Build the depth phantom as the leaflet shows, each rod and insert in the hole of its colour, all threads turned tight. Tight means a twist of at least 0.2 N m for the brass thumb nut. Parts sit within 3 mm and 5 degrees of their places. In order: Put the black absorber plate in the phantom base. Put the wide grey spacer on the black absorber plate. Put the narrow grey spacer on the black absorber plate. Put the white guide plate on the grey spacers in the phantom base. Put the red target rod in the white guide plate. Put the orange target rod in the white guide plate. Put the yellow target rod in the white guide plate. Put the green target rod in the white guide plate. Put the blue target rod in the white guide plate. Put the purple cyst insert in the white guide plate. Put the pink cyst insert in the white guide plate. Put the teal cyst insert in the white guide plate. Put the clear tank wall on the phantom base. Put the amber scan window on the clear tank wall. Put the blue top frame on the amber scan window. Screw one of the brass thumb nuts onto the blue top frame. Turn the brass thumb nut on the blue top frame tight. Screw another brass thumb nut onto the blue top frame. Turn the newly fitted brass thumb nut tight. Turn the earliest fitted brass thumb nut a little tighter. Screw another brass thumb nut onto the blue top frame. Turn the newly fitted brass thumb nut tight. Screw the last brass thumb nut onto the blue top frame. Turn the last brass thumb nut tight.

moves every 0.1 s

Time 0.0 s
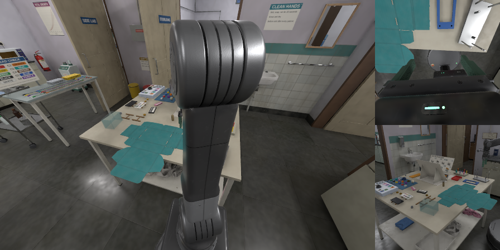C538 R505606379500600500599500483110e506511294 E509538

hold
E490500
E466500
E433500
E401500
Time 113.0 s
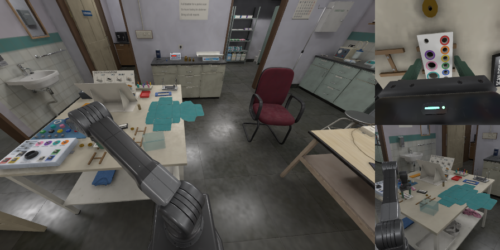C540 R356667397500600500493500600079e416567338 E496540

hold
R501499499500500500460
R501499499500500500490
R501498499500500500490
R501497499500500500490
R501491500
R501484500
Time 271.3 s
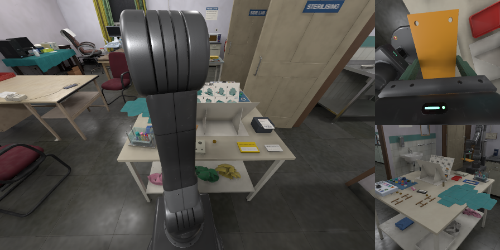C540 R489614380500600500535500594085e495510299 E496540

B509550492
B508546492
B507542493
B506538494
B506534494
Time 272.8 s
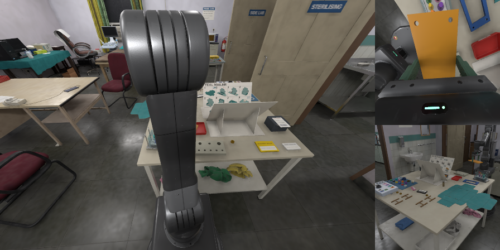C540 R489614380500600500535500594085e491510299 E496540

R492503503500498500500
R482507506500496500500
R469513512500493500500
R459518516500491500500
R453521518500489501500
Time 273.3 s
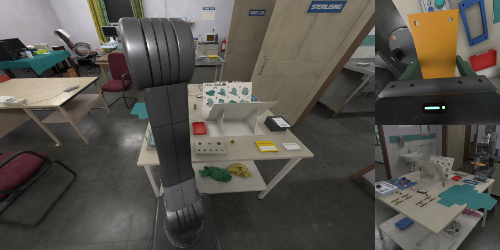C540 R474620386501600500524500597085e487512307 E496540

R452521518500489501500
R456520517501490501500
R463520514501492501500
R476516508500495501500
R488512504500497500500
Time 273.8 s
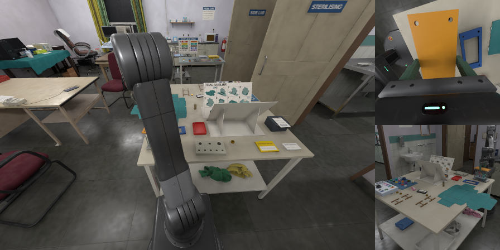C540 R456631393500600500510500599085e476517321 E496540

R497506501
hold
hold
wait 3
R501499498
hold
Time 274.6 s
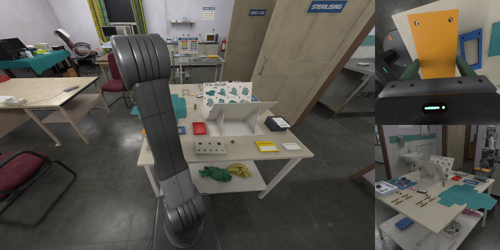C540 R455632393500600500509500600085e475518322 E496540

hold
hold
R501503500
R501508500
R501513499
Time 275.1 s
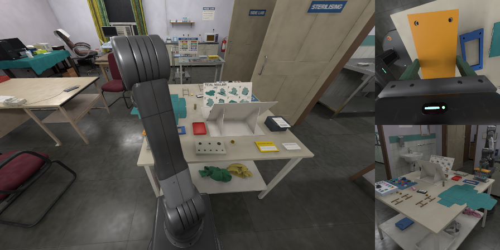C540 R455634393500600500509500600085e475518323 E496540

R501515499
R501515499
R501512499
R500507499
hold
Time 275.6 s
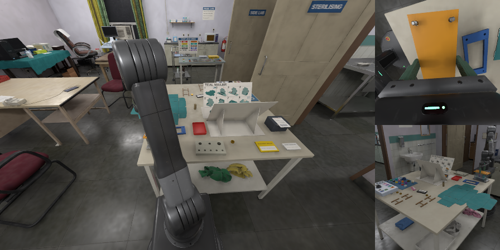C540 R455641393500600500509500600085e473520327 E496540

hold
R501499499
R501500499500500501511
hold
R501500499501500500500
hold
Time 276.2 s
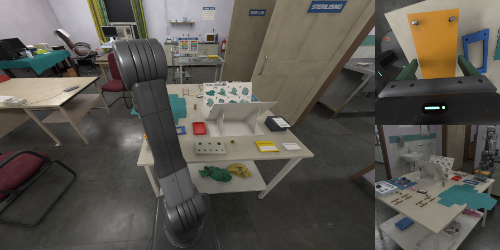C540 R455641393500600500509500600096e473520327 E496540

R500497500
R500489500
R502480503
R508473514500497500500
R514472529500495500500
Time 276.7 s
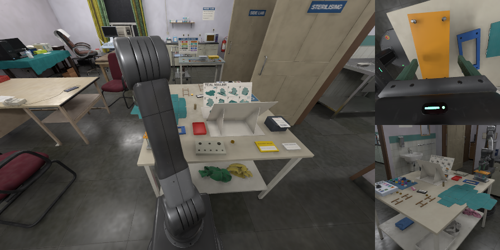C540 R457632398500600501506499600096e475519325 E496540

R520481542500493500500
R523493548500492500500
R524500551500491500500
R523504550500491500500
R519517542500493500500
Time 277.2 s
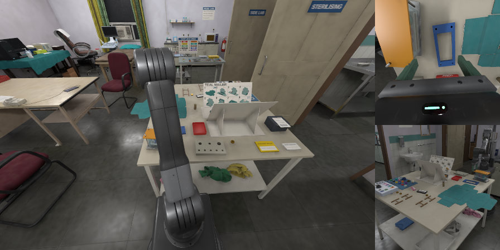C540 R469630423500600500491500600096e477526340 E496540

R515532531501495500500
R508541516501497500500
R503542504
R500532499
R500520499
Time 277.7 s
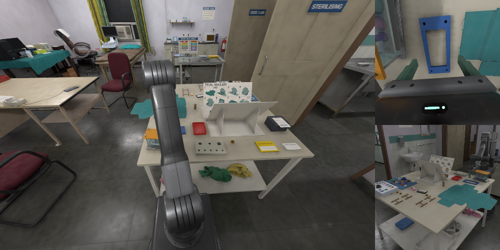C540 R472649430500600500488500599096e476536354 E496540

R500509499
hold
hold
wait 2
R500506499
R500513499
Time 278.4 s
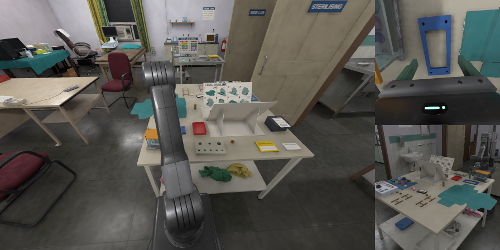C540 R472652430500600500488500599096e476538356 E496540

R501523499
R501530499
R500528499
R500521499
R500514499
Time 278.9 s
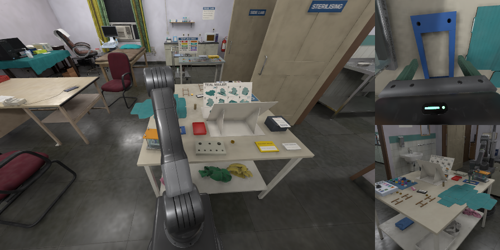C540 R472665430500600500488500599096e474544361 E496540

R501511499
hold
hold
R500499499
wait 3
R500499499500500500460
R500499499500500500460
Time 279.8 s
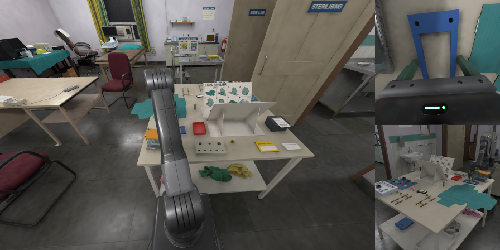C540 R472668429500600500488500599096e474545363 E496540

R501499500500500500460
hold
R500500499500500500460
R500500499500500500490
R500499499500500500490
R501497499500500500490
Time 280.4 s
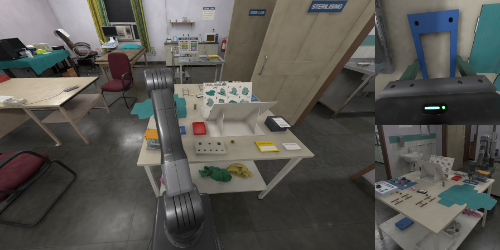C540 R472668430500600500488500599085e474545363 E496540

R500492499
R500485499
R500473499
R501457499
R501446499
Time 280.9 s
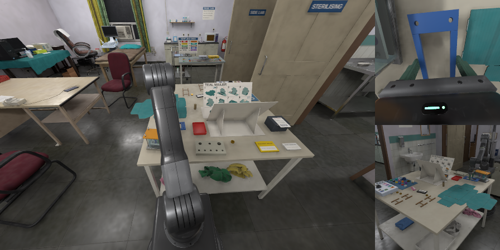C540 R472654429500600500488500599085e475540357 E496540

R500443499
R498446495500501500500
R495449487500502500500
R489461474500504500500
R482479460500507500500
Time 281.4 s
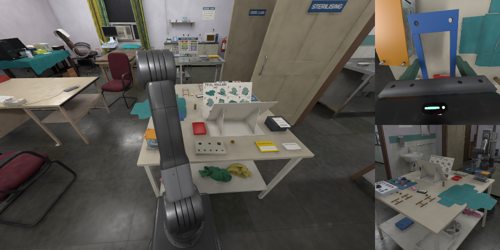C540 R468629422500600501492499600085e477527342 E496540

R478493451500508500500
R477498448499508500500
R478500451499508500500
R480502455500508500500
R485504465500506500500
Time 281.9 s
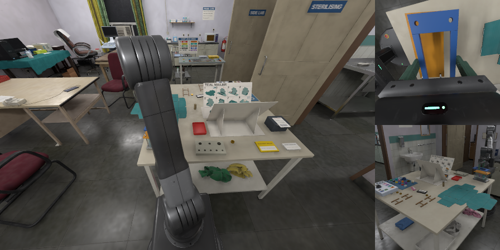C540 R457629397501600501508499600085e476518324 E496540

R492507478
R497507490499501501500
hold
hold
hold
R501503499
